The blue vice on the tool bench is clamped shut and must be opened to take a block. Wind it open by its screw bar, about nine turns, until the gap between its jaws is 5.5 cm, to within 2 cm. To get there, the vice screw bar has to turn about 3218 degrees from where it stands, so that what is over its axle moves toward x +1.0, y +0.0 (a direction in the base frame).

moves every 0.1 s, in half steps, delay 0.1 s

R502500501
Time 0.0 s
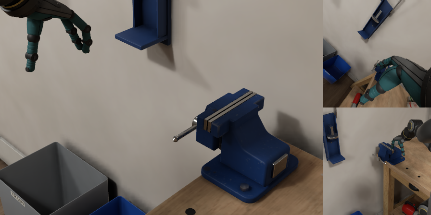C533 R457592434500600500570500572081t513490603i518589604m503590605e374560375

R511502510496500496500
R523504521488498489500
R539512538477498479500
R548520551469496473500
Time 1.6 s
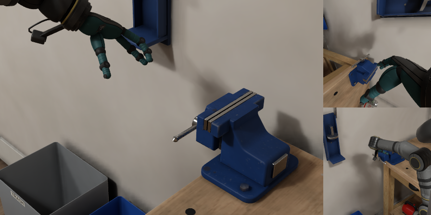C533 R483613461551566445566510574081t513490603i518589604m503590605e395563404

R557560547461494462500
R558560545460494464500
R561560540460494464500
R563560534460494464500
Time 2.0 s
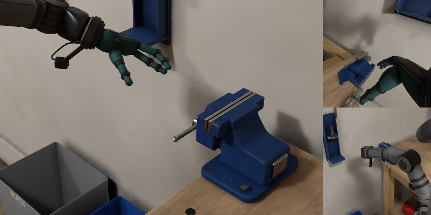C533 R492621468563542435566513574081t513490603i518589604m503590605e401571417

R567556527462494465500
R568554521463494466500
R565546513466494469500
R559536503471496474500
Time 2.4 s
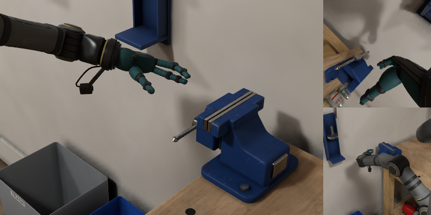C533 R503629473571516431567516572081t513490603i518589604m503590605e406582429

R543524499479496480500
R526512497
hold
hold
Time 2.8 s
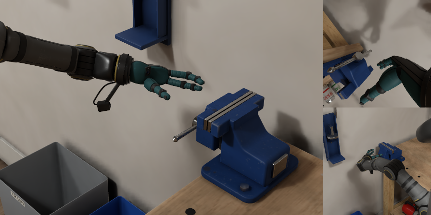C533 R509633473573501431568517572081t513490603i518589604m503590605e410591434

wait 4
R502498496
hold
hold
hold
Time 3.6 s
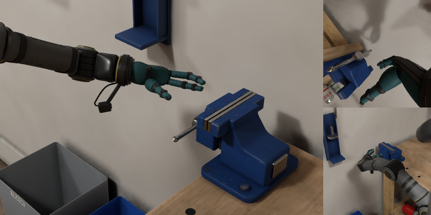C533 R510633473573500432567517572081t513490603i518589604m503590605e410592434

R503500499t503499500
Rt515498499
Rt515499499
Rt515499499
Rt514500498
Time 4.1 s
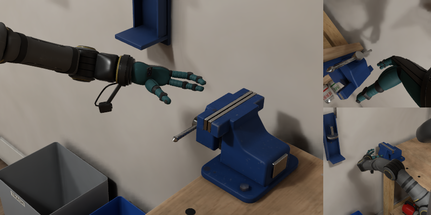C533 R510633473573501432567517572081t524488603i518589604m503590605e410592434

Rt511500498
Rt513500497
Rt514500496
Rt513500496
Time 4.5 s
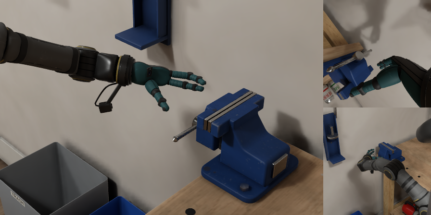C533 R510633473573501432567517572081t539488600i518589604m503590605e410592434

Rt513501495
Rt514502494
Rt513502493
Rt513503493
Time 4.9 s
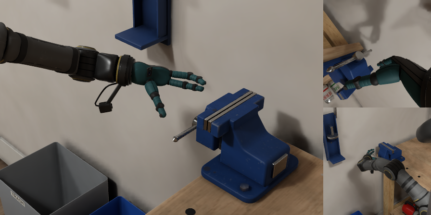C533 R510633473573501432567517572081t556489594i518589604m503590605e410592434

Rt512502493
Rt509502494
Rt505498496
Rt510493486
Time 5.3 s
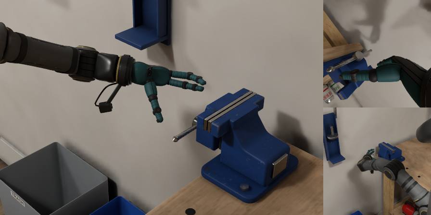C533 R510633473573501432567517572081t570492586i518589604m503590605e410592434

Rt509491485
Rt509494486
Rt506498491
Rt506501492
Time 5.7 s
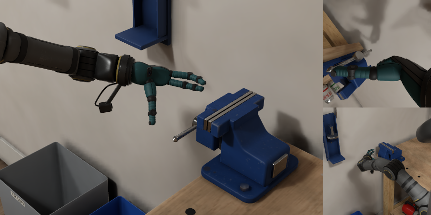C533 R510633473573501432567517572081t581485571i518589604m503590605e410592434

Rt507502492
Rt507503491
Rt507503490
Rt506501488
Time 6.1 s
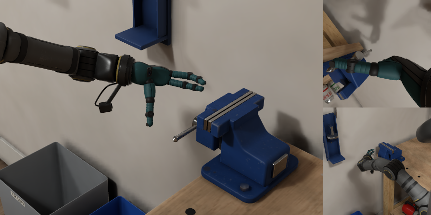C533 R510633473573501432567517572081t589490563i518589604m503590605e410592434

Rt506501486
Rt506502485
Rt505504486
Rt504504488
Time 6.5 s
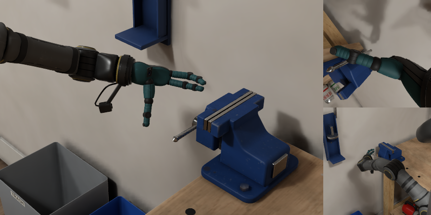C533 R510633473573501432567517572081t597494549i518589604m503590605e410592434

hold
R504502497
R519512485
R538526474
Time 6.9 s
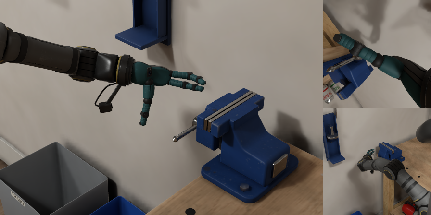C533 R510633473573501432567517572079t601498537i518589604m503590605e410592434

R556538477
R562546489
R555554506500500500500
R542562515
